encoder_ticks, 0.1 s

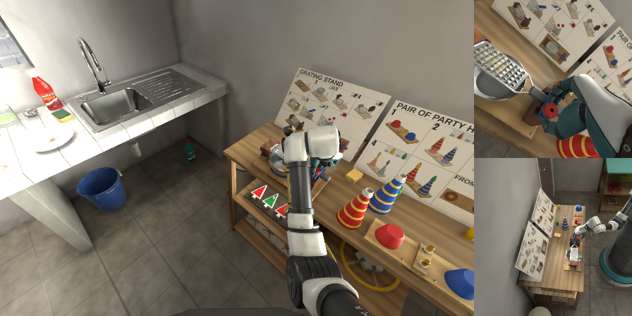R joints 33 -4 92 -27 -93 33, 562 -274 140, -1 0 -100, 76 -65 0, 34, tips 14 22 124, 24 70 125, 6 72 125, -10 41 61, -21 40 56. Torso joints 353. Base. Head -1 43. Camera 91 -3 657, 71 -1 -70, -1 -100 0
2424,2006,3092,1742,989,2422,34,14,22,124,24,70,125,6,72,125,-10,41,61,-21,40,56,353,0,0,2048,2041,2532

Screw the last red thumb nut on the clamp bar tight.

2393,2099,3180,2021,1010,2156,34,14,22,124,24,70,125,6,72,125,-10,41,63,-21,39,58,353,0,0,2048,2041,2532
